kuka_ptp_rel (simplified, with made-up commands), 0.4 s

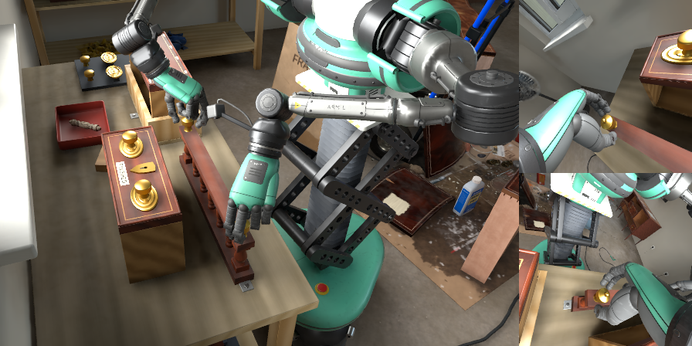R joints 104 33 -101 86 133 -82 -93, 443 -61 142, 1 1 -100, -76 64 0, 38, tips 15 20 124, 24 73 126, 7 74 125, -10 40 66, -21 40 60. L joints 120 63 -119 119 58 -81 100, 508 283 141, 1 -1 -100, -77 -64 0, 38, tips 15 -20 124, 24 -74 125, 7 -73 125, -10 -40 66, -22 -39 59. Torso joints 236. Camera 838 775 773, -45 -61 -65, -83 55 6

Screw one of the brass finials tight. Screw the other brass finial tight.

R: PTP_REL {A1 0.94, A2 -15.04, A3 -1.92, A4 -10.03, A5 -8.14, A6 -23.15, A7 -39.59}
R: GRIP(29.3)
R: SET_thumb({thumb_x 0.1, thumb_y 4.0, thumb_z 0.0})
R: SET_index({index_x -1.0, index_y -6.8, index_z 0.7})
R: SET_middle({middle_x 0.1, middle_y -5.2, middle_z 0.7})
L: PTP_REL {A1 -6.64, A2 -16.13, A3 5.46, A4 -19.92, A5 19.26, A6 -22.69, A7 39.83}
L: GRIP(30.2)
L: SET_thumb({thumb_x 0.0, thumb_y -3.9, thumb_z 0.0})
L: SET_index({index_x 0.0, index_y 5.1, index_z 0.0})
L: SET_middle({middle_x 0.0, middle_y 5.1, middle_z 0.0})
